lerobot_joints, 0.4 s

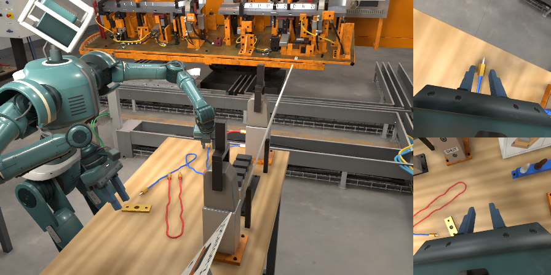R joints 31 74 -22 125 -113 85 -140, 439 -351 154, 45 0 -89, 0 -100 0, 32. L joints 85 37 -106 85 -106 95 -28, 488 295 18, -9 46 -89, 98 20 0, 32. Torso joints 405. Base. Camera 922 -1084 739, -28 86 -43, 95 30 -2
{"right_j1.pos": 31.1, "right_j2.pos": 74.3, "right_j3.pos": -22.3, "right_j4.pos": 124.5, "right_j5.pos": -113.1, "right_j6.pos": 84.7, "right_j7.pos": -140.5, "right_grip.pos": 29, "left_j1.pos": 85.2, "left_j2.pos": 37.2, "left_j3.pos": -106.3, "left_j4.pos": 85.4, "left_j5.pos": -105.7, "left_j6.pos": 95.0, "left_j7.pos": -27.6, "left_grip.pos": 29, "t1.pos": 405.0, "forward.pos": 0.0, "left.pos": 0.0, "turn_left.pos": 0.0}

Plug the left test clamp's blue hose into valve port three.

{"right_j1.pos": 31.1, "right_j2.pos": 74.2, "right_j3.pos": -22.4, "right_j4.pos": 124.5, "right_j5.pos": -113.1, "right_j6.pos": 84.8, "right_j7.pos": -140.5, "right_grip.pos": 29, "left_j1.pos": 84.9, "left_j2.pos": 37.4, "left_j3.pos": -106.5, "left_j4.pos": 85.4, "left_j5.pos": -105.9, "left_j6.pos": 94.6, "left_j7.pos": -27.7, "left_grip.pos": 29, "t1.pos": 404.9, "forward.pos": -0.1, "left.pos": 0.0, "turn_left.pos": 0.0}
